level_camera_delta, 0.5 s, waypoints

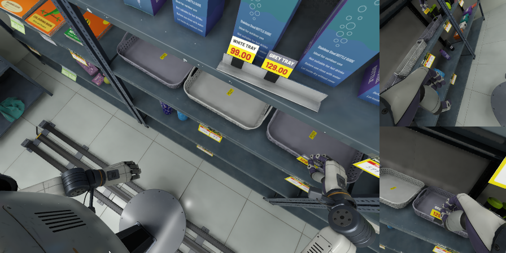R 381 686 103, -17 92 36, 55 -22 81, 0, tips 21 61 111, 21 71 126, 4 69 125, -12 69 122, -28 71 110. L -258 852 83, 8 99 9, -96 10 -27, 41, tips 15 -19 124, 21 -75 126, 4 -74 125, -12 -75 122, -27 -77 109. Base. Camera 1767, -2 94 34, 100 2 0

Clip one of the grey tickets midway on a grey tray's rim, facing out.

R556564525500502497500t500509493i500491499m500496499r500501500l500500500 L500500500500500500499t500500500i500500500m500500500r500500500l500500499 B500500500
